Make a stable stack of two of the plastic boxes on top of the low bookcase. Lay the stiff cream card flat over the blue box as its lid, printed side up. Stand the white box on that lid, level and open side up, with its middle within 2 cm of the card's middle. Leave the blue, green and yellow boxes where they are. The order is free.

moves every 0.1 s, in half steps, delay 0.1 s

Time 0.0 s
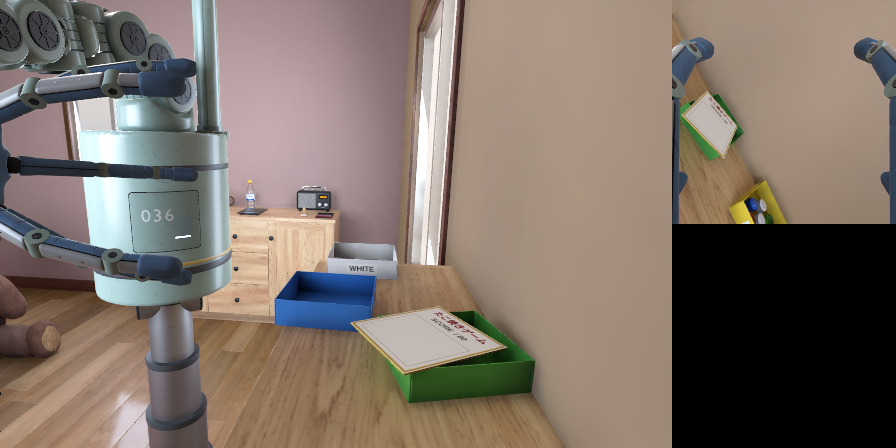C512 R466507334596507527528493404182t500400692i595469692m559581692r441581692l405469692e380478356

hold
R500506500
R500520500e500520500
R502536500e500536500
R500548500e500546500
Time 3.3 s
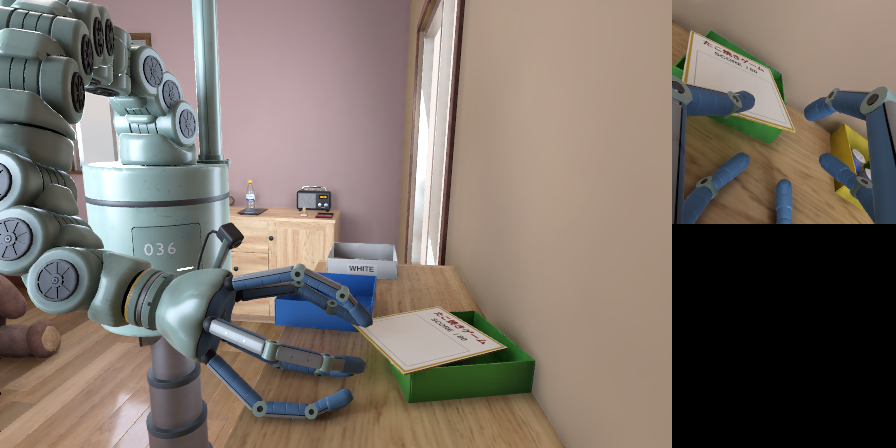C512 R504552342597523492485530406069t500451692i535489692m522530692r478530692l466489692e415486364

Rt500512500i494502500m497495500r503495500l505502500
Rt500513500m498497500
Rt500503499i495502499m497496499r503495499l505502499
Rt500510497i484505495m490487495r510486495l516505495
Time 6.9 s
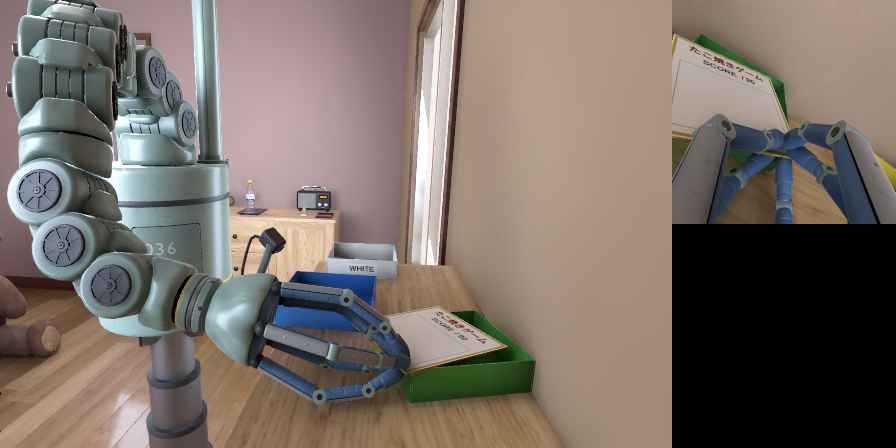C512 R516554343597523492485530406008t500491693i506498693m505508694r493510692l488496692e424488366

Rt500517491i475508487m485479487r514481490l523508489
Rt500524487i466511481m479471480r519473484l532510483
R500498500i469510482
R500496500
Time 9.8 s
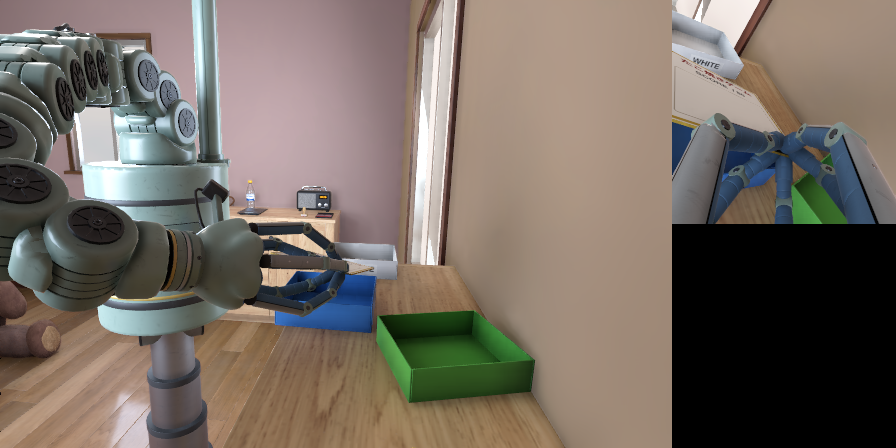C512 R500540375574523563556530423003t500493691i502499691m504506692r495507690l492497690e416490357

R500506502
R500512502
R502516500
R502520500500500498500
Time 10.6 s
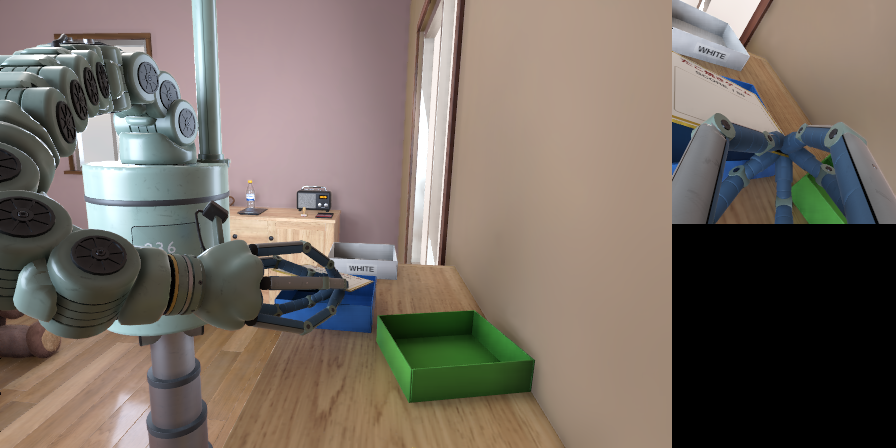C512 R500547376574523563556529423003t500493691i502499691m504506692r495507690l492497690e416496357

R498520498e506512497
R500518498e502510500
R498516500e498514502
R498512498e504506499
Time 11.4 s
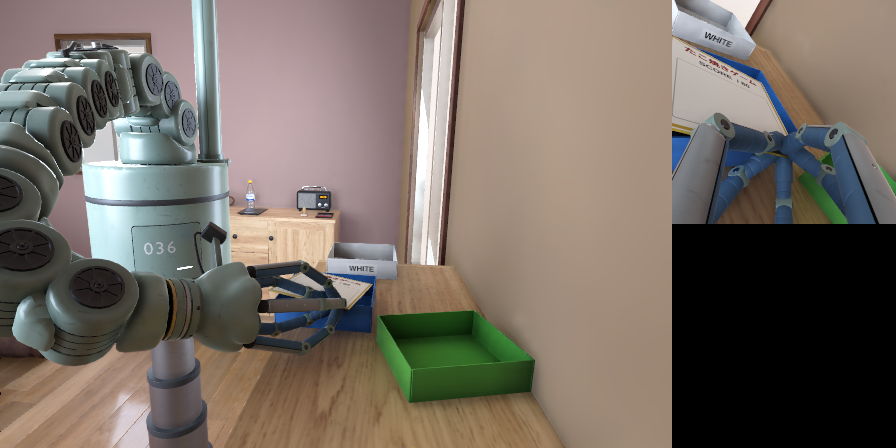C512 R499553375575522563556529423004t500492691i502499690m505506692r494508691l492497691e417501356

R500498498t500489501i517495502m507509500r494509501l489497501
Rt500489502r493509502l489496502
Rt500496501r497504501l496499501
Rr500501500
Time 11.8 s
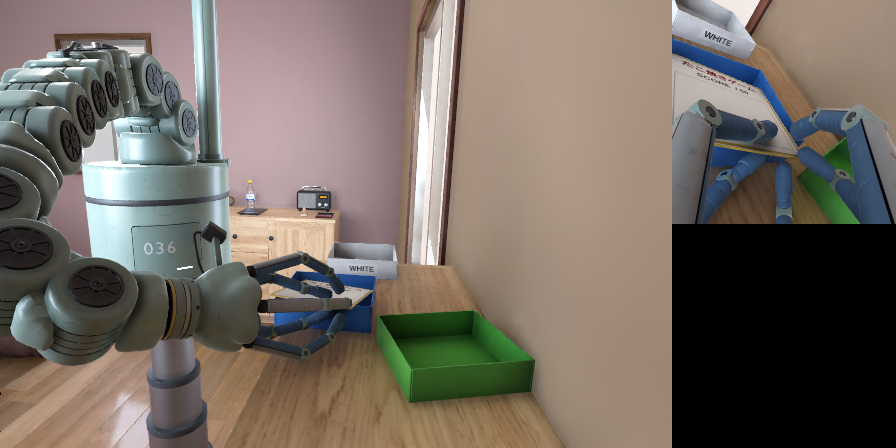C512 R500552375575523563556529423028t500479692i518494692m511515691r488517692l480494692e417501356

Rt500501500r501499500
Rt500504500i496501500m499498501r502497500l503501500
R502500498t500506500i494502500m497496501r503495500l506502500
R504500499t500506500m497496500r503495500
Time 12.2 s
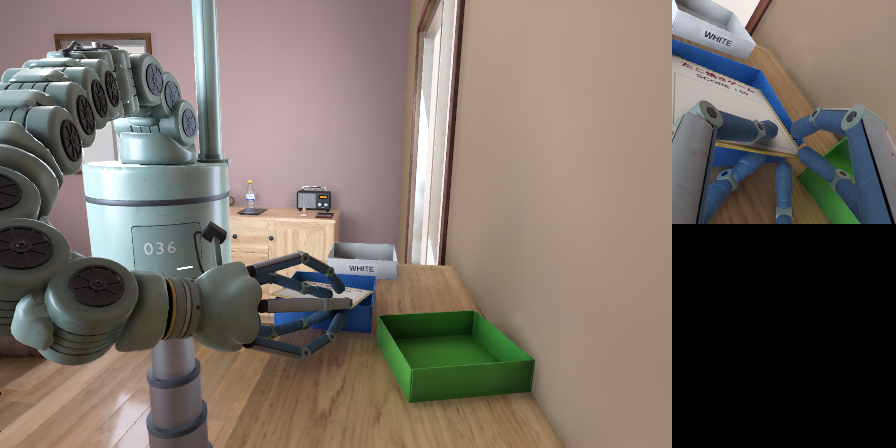C512 R500552374575523563556529423025t500482692i517495692m511515692r489515692l482494692e417501356

R506502499t500506500i494502500m496494500r503495500l506502500
R506502499t500506500i494502500m496495500r503495500l506502500
Rt500506500i494502500m496495500r503495500l506502500
Rt500506499i494502499m496494499r504495499l502501499
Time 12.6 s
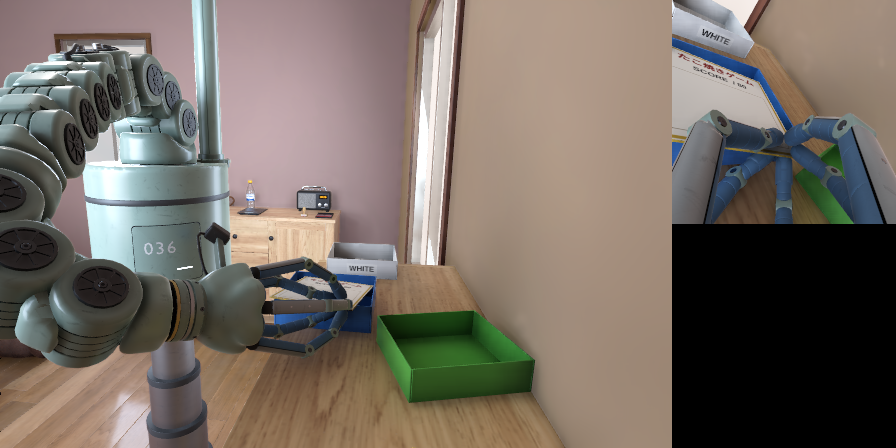C512 R501553374574523563556529423010t500490692i509497692m507510693r493510692l489496692e418502356

Rt500507499i494502499m495493498r501499499
Rt500504499i497501499m497495498r502498499l504501499
Rt500510495i487504494m491487493r509488494l515505494
Rt500518491i476508487m484478487r516478488l527509488
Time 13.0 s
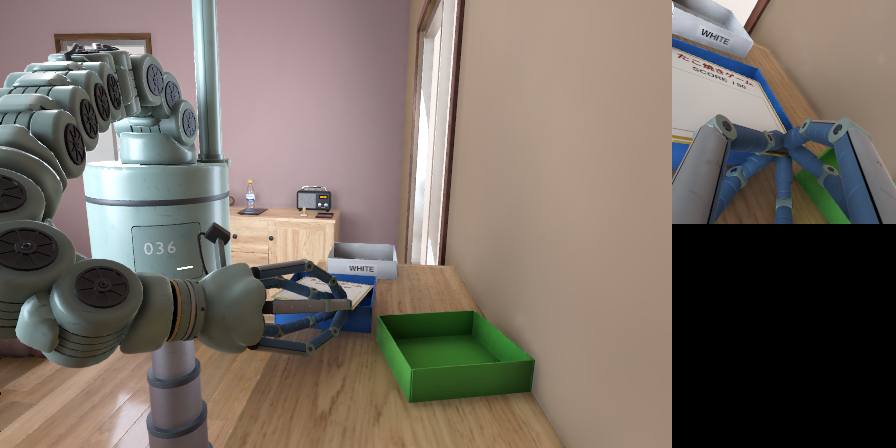C512 R501553374575523563556529423007t500492693i507498692m506508693r494509692l489496693e418502356

Rt500524488i469510482m479472481r520472482l533511482
R500500500
hold
hold
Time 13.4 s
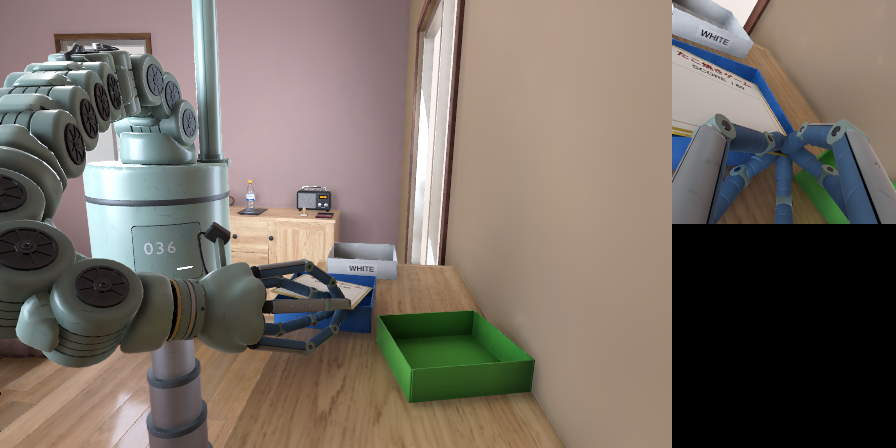C512 R501552374575522563556529423003t500493691i503499690m505507692r495507691l492497691e418502356

R500498500
R500494500
R500484500
R498472500500502500500
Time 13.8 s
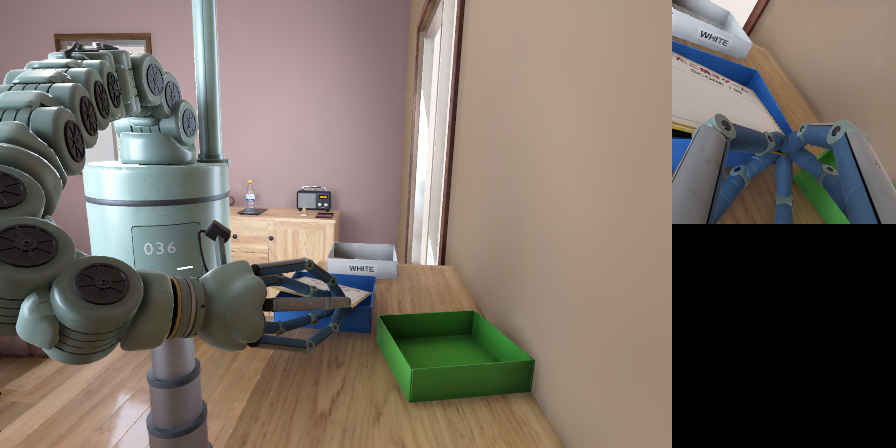C512 R501552374575523563556529423003t500493692i503499690m505506692r495506691l492497691e418501356

R494466501500506500500
R492468503500510500500
R489476507502514500500
R485484506502518500500
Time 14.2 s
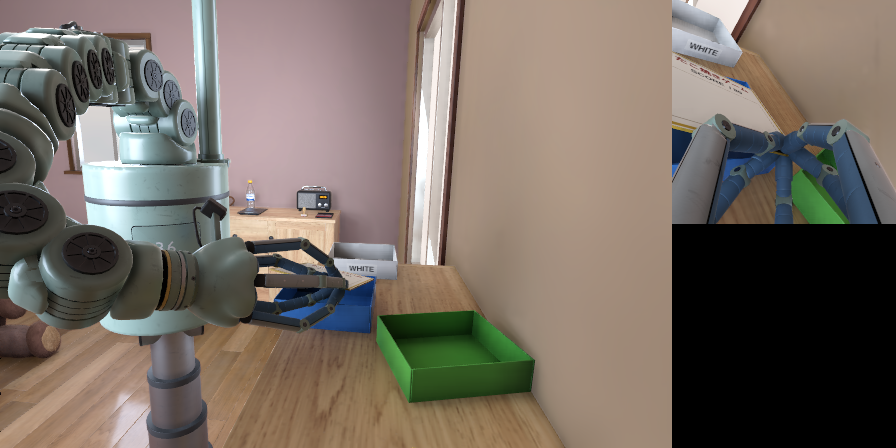C512 R500545374578523558551529419003t500493692i503499690m505506692r495506691l492497691e416492357

R485494504500516500500
R491500505500510500500
R497500504
hold
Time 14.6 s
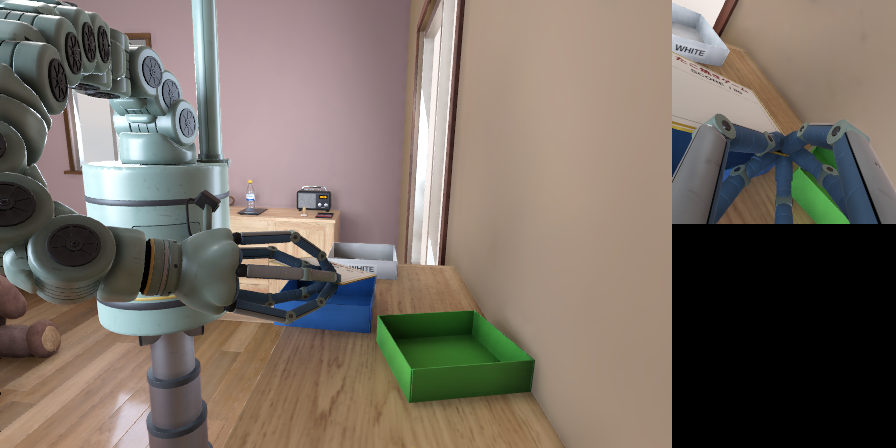C512 R498544375584522550543530415003t500493692i503499690m505506692r495506691l492497691e413484359

hold
R500500500
hold
R500502500
R502504498500498502500
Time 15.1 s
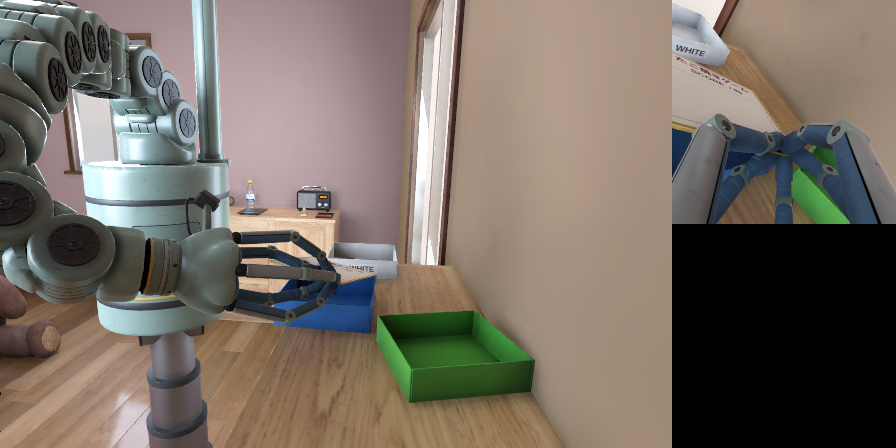C512 R498544375584522550543530415003t500493692i503499690m505506692r495506691l492497691e413484359

R504510499502496502500
R506514499
R504518499502498500500
R502520500
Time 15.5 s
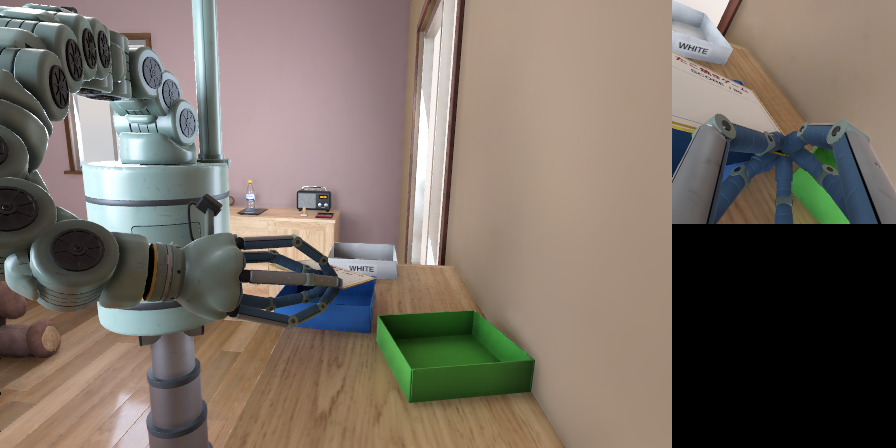C512 R498546375582523552545531416003t500493692i503499690m505506692r495506691l492497691e414487358

R500522500
R498520498
R498518498
R500516500500500502500
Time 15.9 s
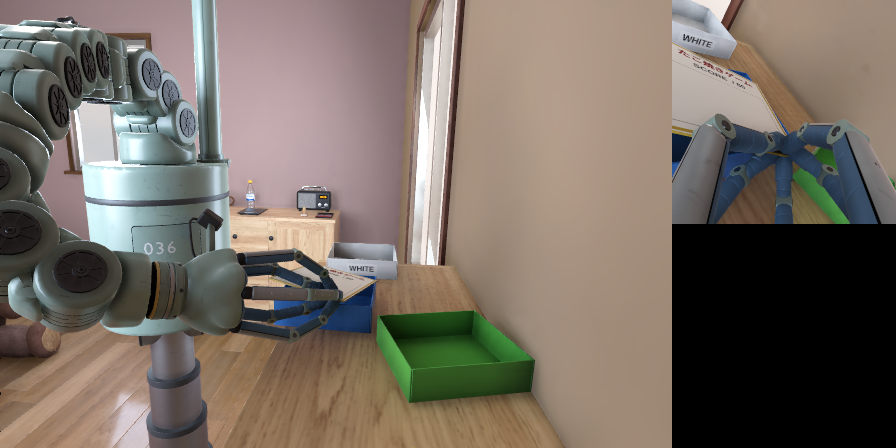C512 R498550375582522553545531417003t500493691i502499690m505506692r495507691l492497691e413492358

R500514500
Rt500522488i474508485r519474483
R500504500t500514492i484505490m487481488r513481488l522507488
Rt500499497i502499498m498497496r502497496l504501496
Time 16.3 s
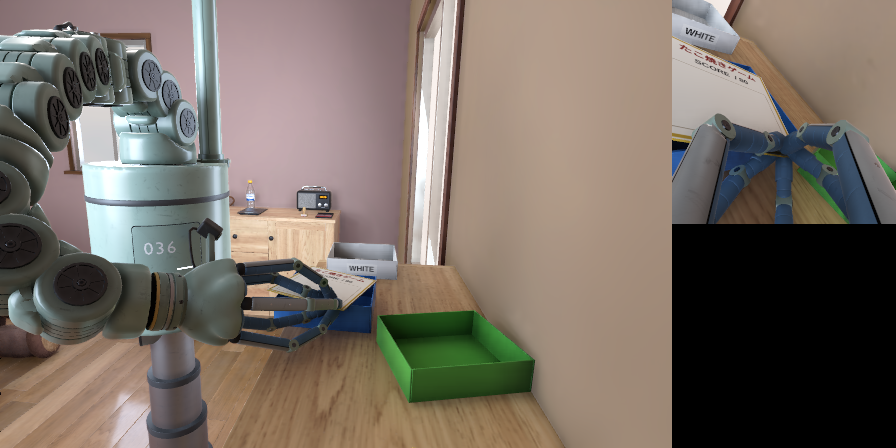C512 R498552375582522553545532417004t500493691i502499690m505506692r495507692l492497692e413495358

Rt500489501i515495502m506508500r495507500l491497500
Rt500488501i516495502m507509500r494509500l489497500
Rt500490501i512496502m506508501r493509501l489496501
Rr497504501l496499501
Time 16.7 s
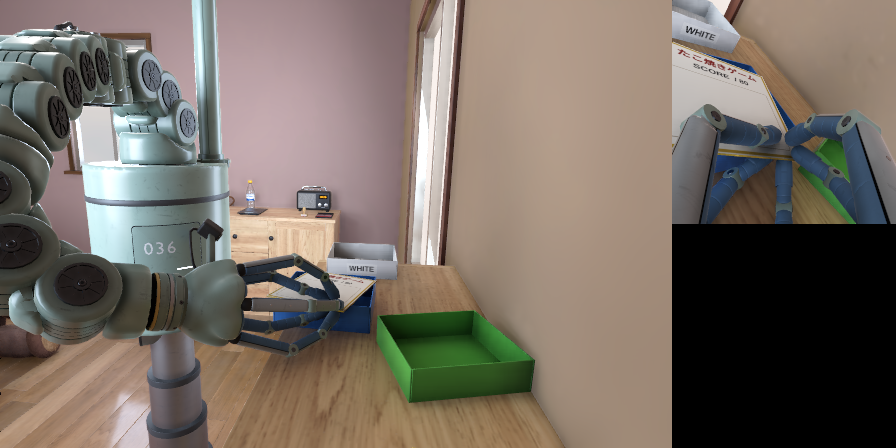C512 R498553374582522553545532416020t500483691i514495691m509513691r491513691l484495691e413494358

Rr500500501
Rt500501500r501499500
Rt500501501l501500500
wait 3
R497498496
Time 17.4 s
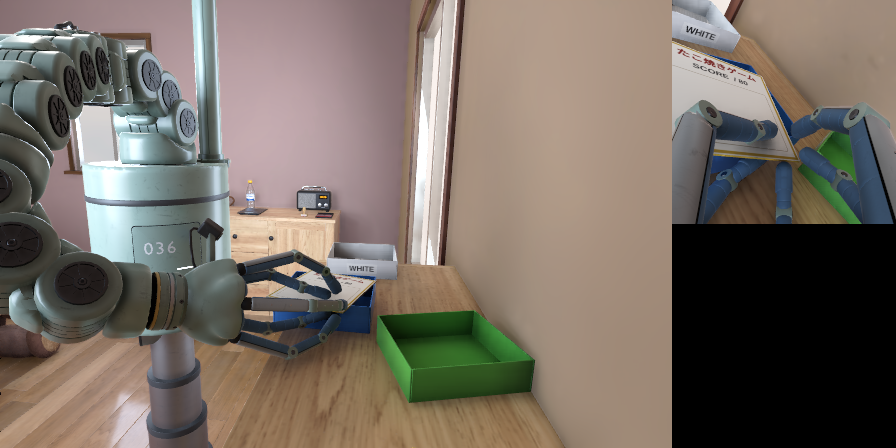C512 R498553374582523553545532416027t500480692i519494691m512516691r488516691l481494692e413494358

R493498489
R490500481
R491502475
R495498475498500502500
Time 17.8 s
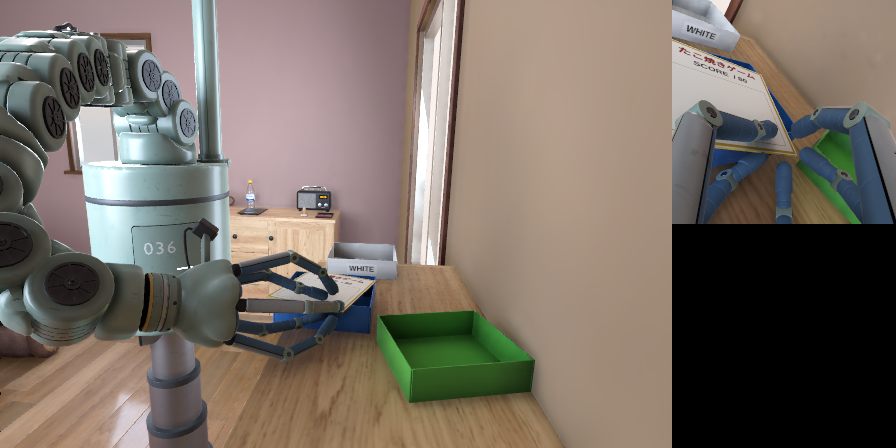C512 R497552372582523553545532417027t500480692i519494691m512516691r488516691l481494692e412495357

R501494480495500505500
R510490487495500507500
R517490492493500509500
R521490495492500511500
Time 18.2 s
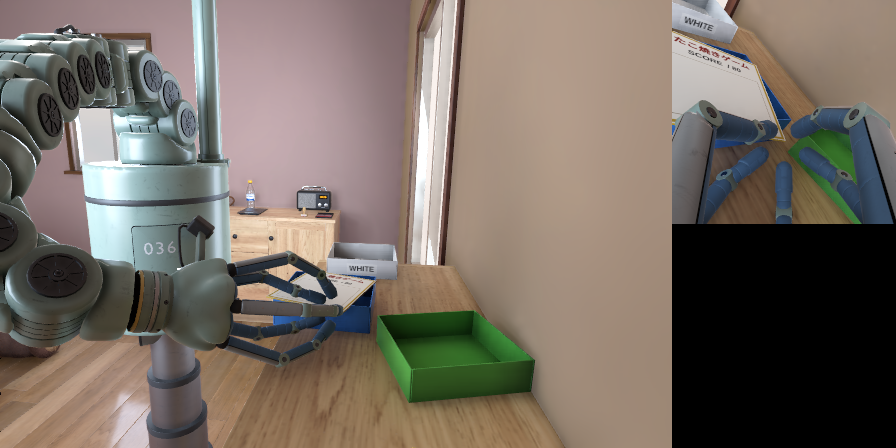C512 R497552368581527553544531416027t500480692i519494691m512516691r488516691l481494692e413493356

R522490499492500511500
R520492503495500507500
R518494504497500504500
R515498508
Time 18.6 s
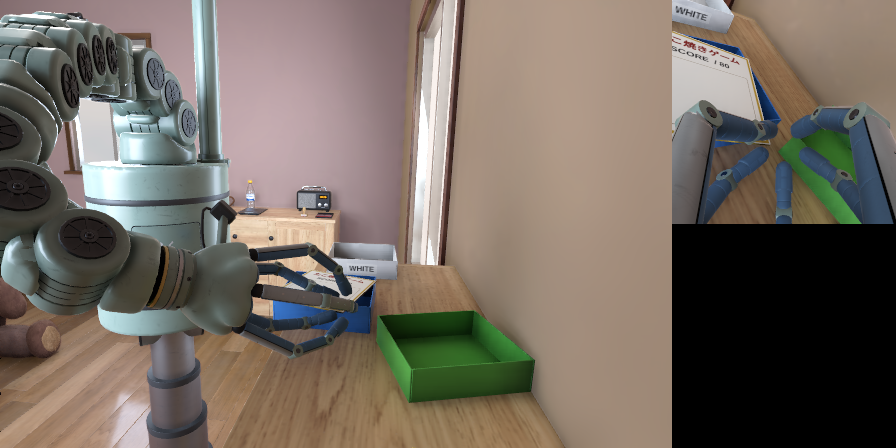C512 R501550368579535551542530415027t500480692i519494691m512516691r488516691l481494692e418486357

R517500510
R517500510
R515500510
R515500510
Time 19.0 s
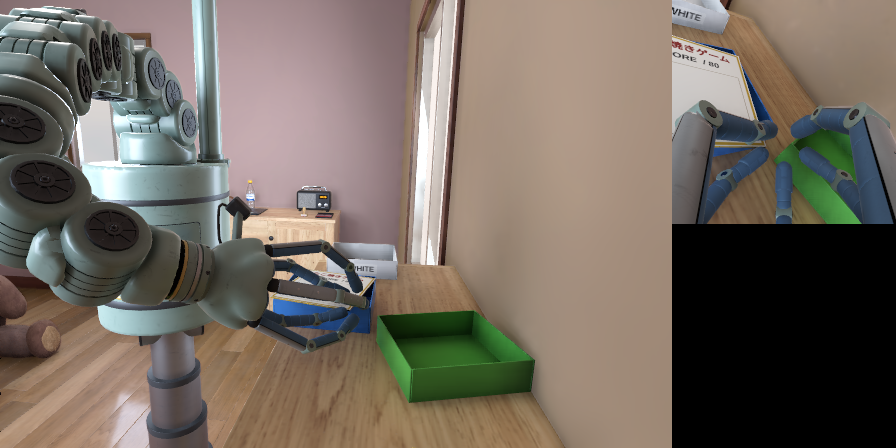C512 R505550369578535551542530414027t500480692i519494691m512516691r488516691l481494692e422484358

R515500510
R513500510
R509500507
R504500501
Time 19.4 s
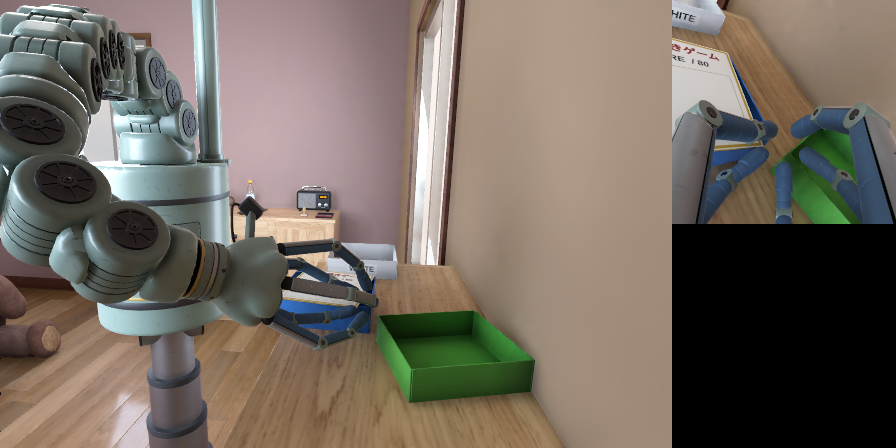C512 R508550371578535551542530414027t500480692i519494691m512516691r488516691l481494692e424484359

R499500492
R497500490
R499500490
hold
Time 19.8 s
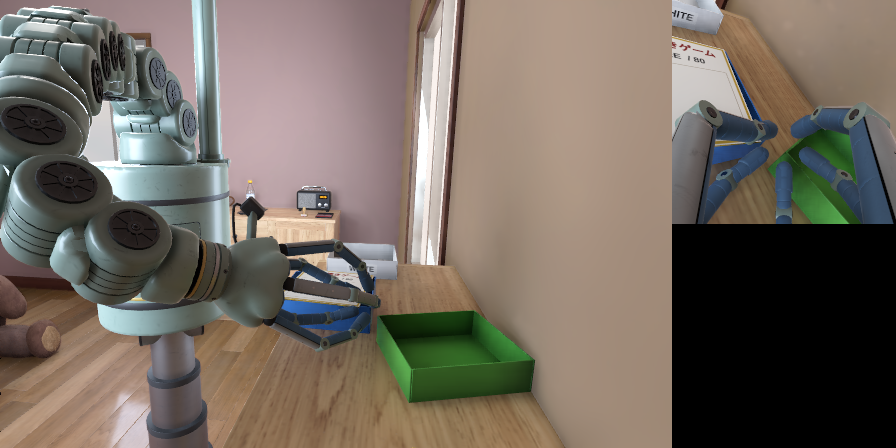C512 R508550370578535551542530414027t500480692i519494691m512516691r488516691l481494692e424485358

hold
hold
R498496500
R498492500500500502500
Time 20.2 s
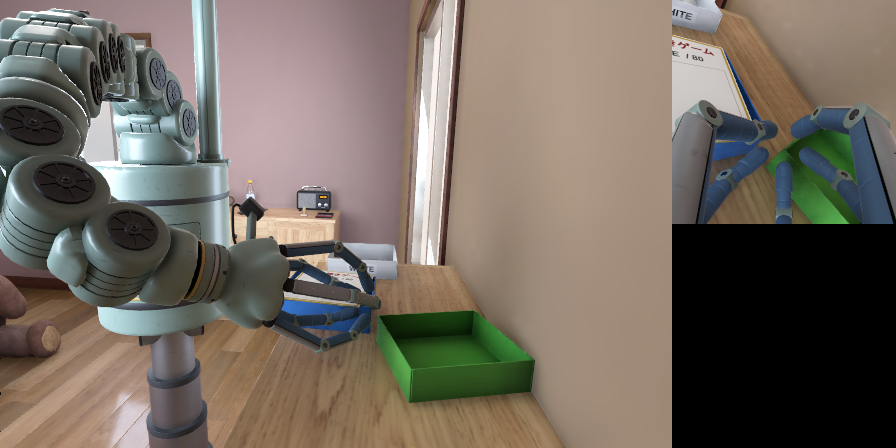C512 R508550370578535551542530414027t500480692i519494691m512516691r488516691l481494692e424485358

R496484503499500504500
R496474512499498506500
R493460525500494512500
R491450539502492518500t500497499i502499500m501502500r499502500l498499499
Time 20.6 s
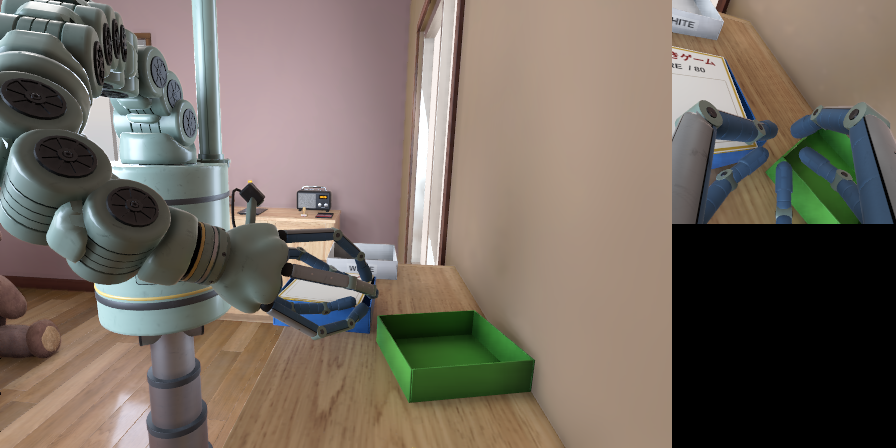C512 R507546371577538551541531415027t500480692i519494691m512516691r488516691l481494692e425479359

R491448555503490523500t500496499i504499500m502503500r498503500l497499499
R489450569505490527500t500497500l497499500
R489456581504488531500
R490464590504486531500
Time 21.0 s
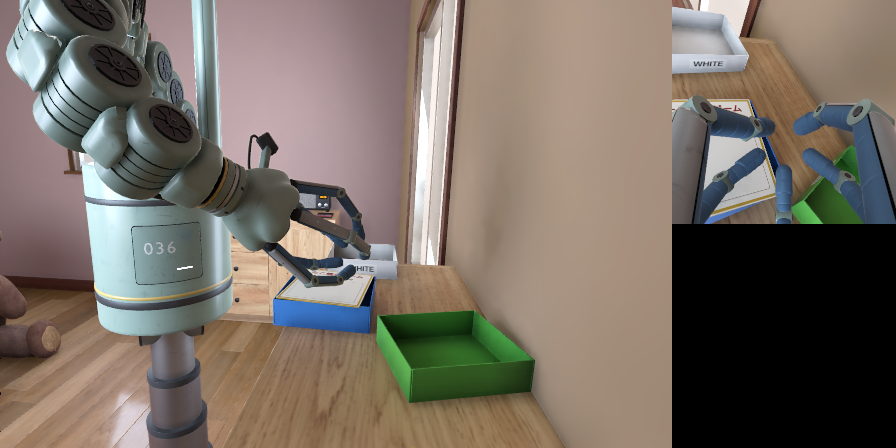C512 R504536384566550556540540418034t500477691i523493691m514519691r486519691l478493691e433459366

R492476594504486529500
R492484594504488529500
R493494598506488529500
R496502596507486527500
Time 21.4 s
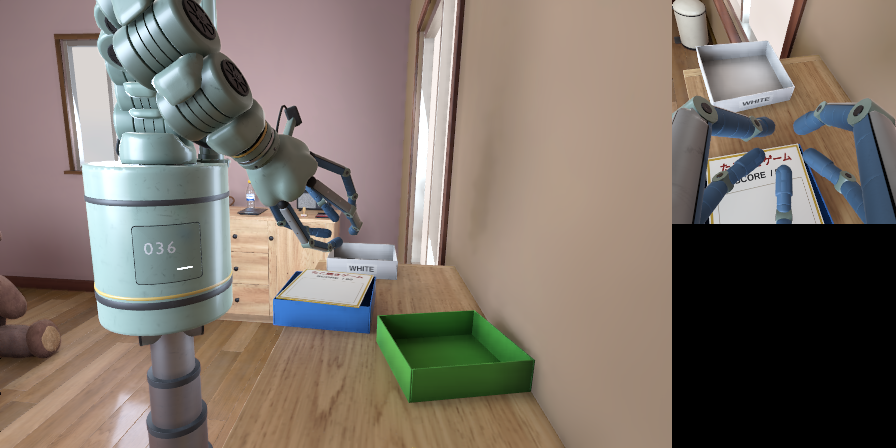C512 R501532405549561562536550422035t500477691i523493691m514519691r486519691l478493692e446443381

R496510596507486525500e563494573
R496512594505488523500
R496520596505488525500
R498522595507488525500
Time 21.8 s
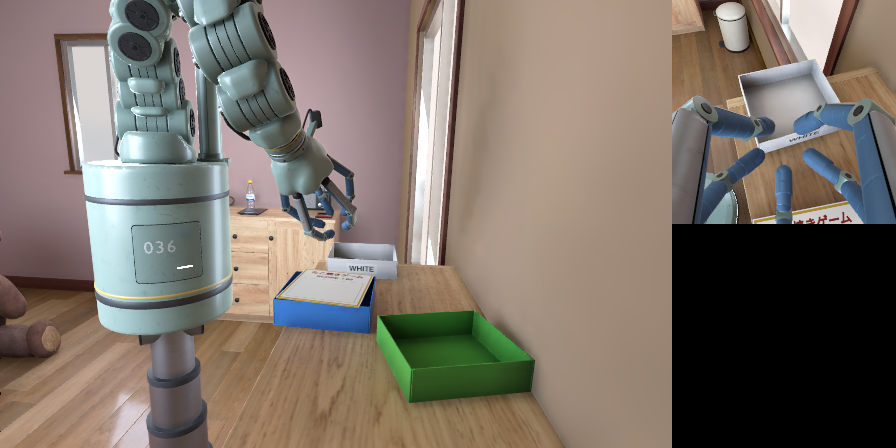C512 R499534426531566568533560427035t500477691i523493691m514519691r486519691l477493692e460439397

R498524591505488523500
R497526586503490521500
R496524574502492518500
R496520558502494514500
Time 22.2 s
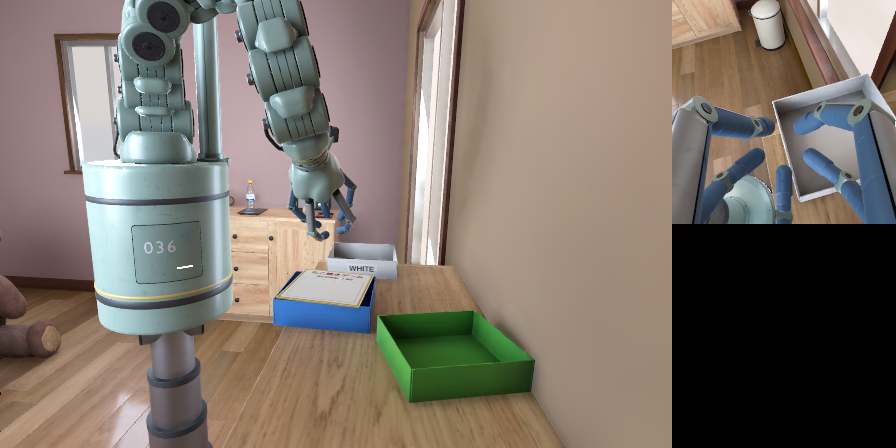C512 R497540446514568572527567431035t500477691i523493691m514519691r486519691l477493692e471442412

R497514538503496510500
R497510524501498508500e511514526
R499504510e504508519
Re501500506
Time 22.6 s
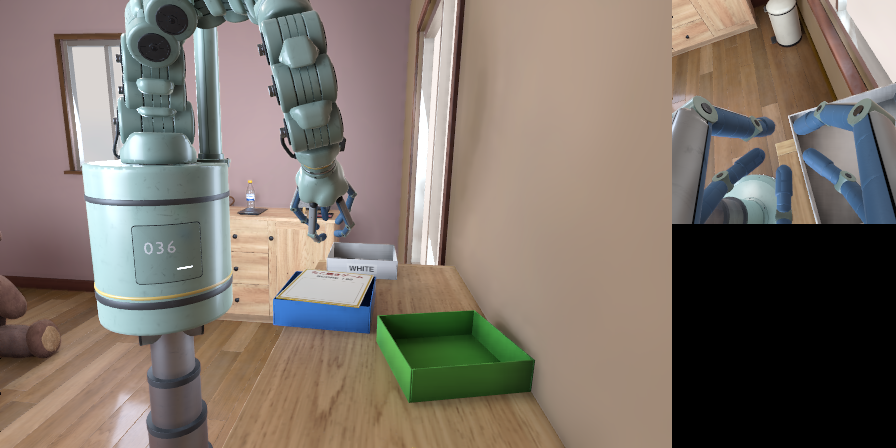C512 R496543453507568573524569432035t500477691i523493691m514519691r486519691l478493692e476445420

hold
R500500500
R500502502
R500504502
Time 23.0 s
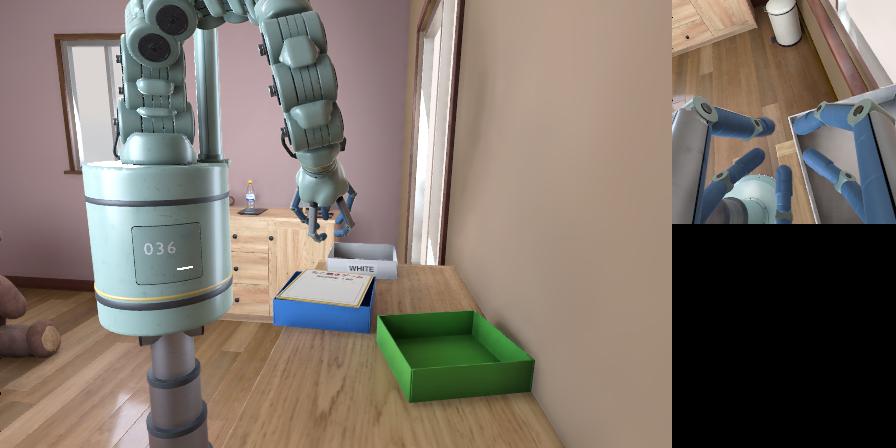C512 R496543454507568573524570432035t500477691i523493691m514519691r486519691l478493692e476445420

R501508504
R503514506
R503520508
R503526506
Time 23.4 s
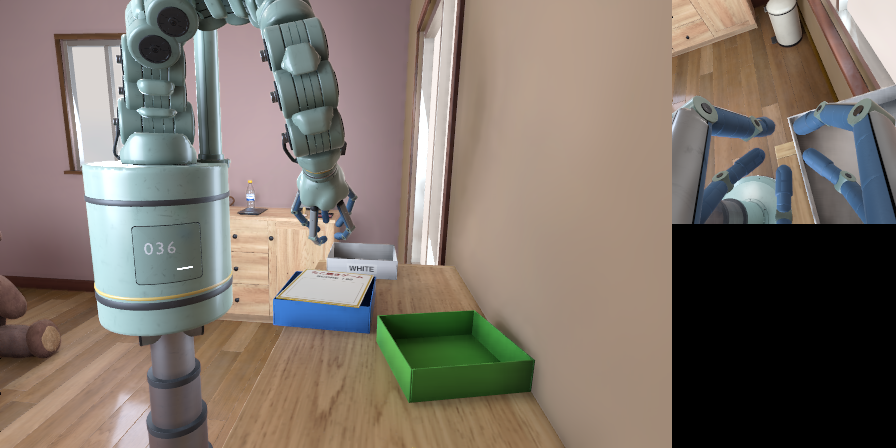C512 R496545455507568573524570433035t500477691i523493691m514519691r486519691l478493692e477446420

R501530504
R499530504
R499530504
R501530504
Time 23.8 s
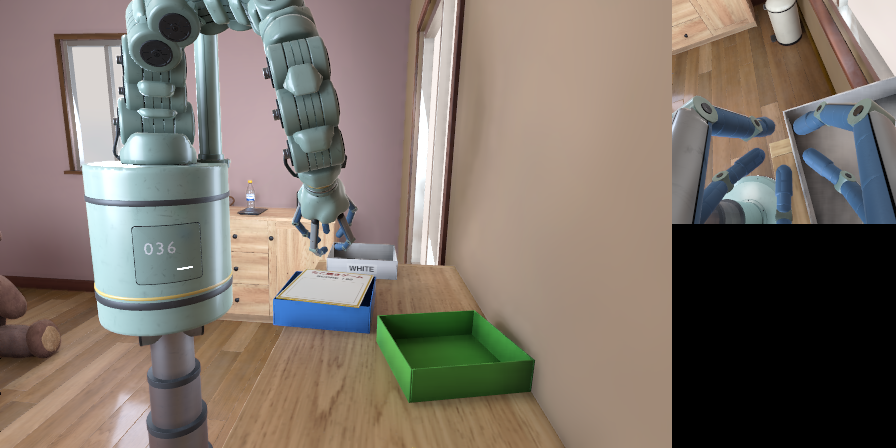C512 R497551456507568573524570433035t500477691i523493691m514519691r486519691l478493692e478451419

R502528502
R500520500
R500514502t500503500i498501500m499498500r502498500l503501500
R502508500t500505500i496501500m497496500r503496500l505502500
